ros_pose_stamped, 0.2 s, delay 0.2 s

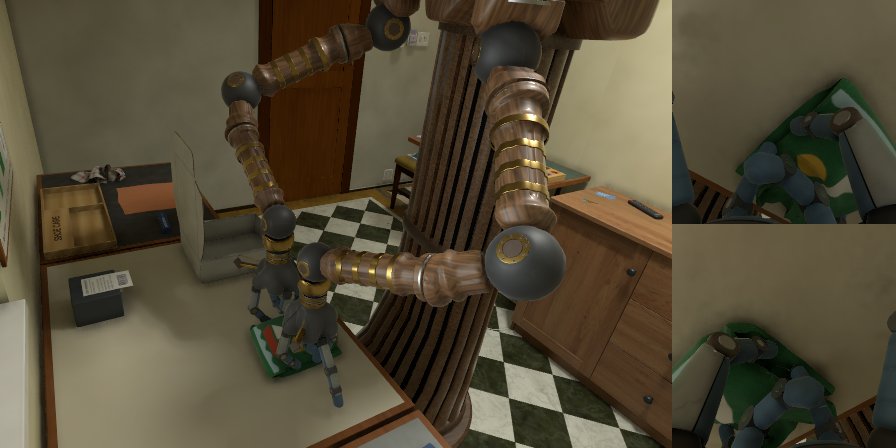R 475 72 782, -1 3 -100, -99 -14 0, 31, tips 0 -24 177, 146 0 157, 0 27 179, 26 0 113. L 451 241 783, 0 -4 -100, 99 14 0, 31, tips 0 24 176, 146 0 157, 0 -27 179, 26 0 113. Base. Camera 759 968 1568, -38 -80 -47, -92 38 9
right_pose: {position: {x: 0.4746, y: 0.0725, z: 0.7824}, orientation: {x: -0.754, y: 0.657, z: 0.013, w: 0.009}}
right_gripper: {position: 0.0313}
right_thumb: {thumb_x: 0.0000, thumb_y: -0.0240, thumb_z: 0.1770}
right_index: {index_x: 0.1463, index_y: 0.0000, index_z: 0.1573}
right_middle: {middle_x: -0.0003, middle_y: 0.0270, middle_z: 0.1794}
right_ring: {ring_x: 0.0258, ring_y: 0.0000, ring_z: 0.1134}
left_pose: {position: {x: 0.4509, y: 0.2407, z: 0.7827}, orientation: {x: 0.657, y: 0.754, z: -0.013, w: 0.012}}
left_gripper: {position: 0.0313}
left_thumb: {thumb_x: 0.0000, thumb_y: 0.0239, thumb_z: 0.1761}
left_index: {index_x: 0.1455, index_y: 0.0000, index_z: 0.1574}
left_middle: {middle_x: 0.0002, middle_y: -0.0269, middle_z: 0.1792}
left_ring: {ring_x: 0.0258, ring_y: 0.0000, ring_z: 0.1135}
base: {forward: 0.0000, left: 0.0000, turn_left: 0.000}

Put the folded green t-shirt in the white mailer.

right_pose: {position: {x: 0.4743, y: 0.0726, z: 0.7807}, orientation: {x: -0.754, y: 0.657, z: 0.012, w: 0.009}}
right_gripper: {position: 0.0321}
right_thumb: {thumb_x: 0.0000, thumb_y: -0.0242, thumb_z: 0.1765}
right_index: {index_x: 0.1455, index_y: 0.0000, index_z: 0.1579}
right_middle: {middle_x: -0.0001, middle_y: 0.0268, middle_z: 0.1796}
right_ring: {ring_x: 0.0254, ring_y: 0.0000, ring_z: 0.1128}
left_pose: {position: {x: 0.4506, y: 0.2408, z: 0.7809}, orientation: {x: 0.657, y: 0.754, z: -0.013, w: 0.012}}
left_gripper: {position: 0.0315}
left_thumb: {thumb_x: 0.0000, thumb_y: 0.0244, thumb_z: 0.1767}
left_index: {index_x: 0.1454, index_y: 0.0000, index_z: 0.1575}
left_middle: {middle_x: 0.0002, middle_y: -0.0268, middle_z: 0.1792}
left_ring: {ring_x: 0.0255, ring_y: 0.0000, ring_z: 0.1129}
base: {forward: -0.0001, left: -0.0001, turn_left: 0.000}
